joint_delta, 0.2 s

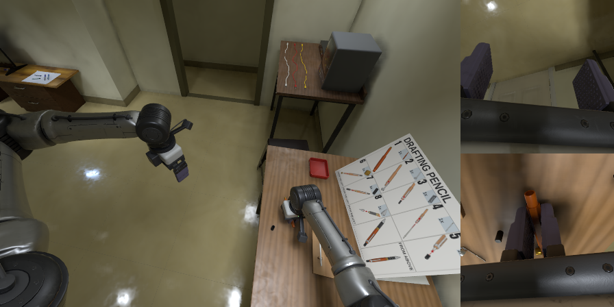R joints 61 -6 -83 44 63 -76 4, 577 65 21, 0 0 -100, -74 67 0, 12. L joints 54 88 -59 129 86 -87 41, 347 416 265, 0 0 -100, 0 -100 0, 94. Torso joints 388. Base. Camera 216 52 751, 46 43 -78, 68 -74 0

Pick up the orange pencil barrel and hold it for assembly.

R514528503570497478511488 B500500500
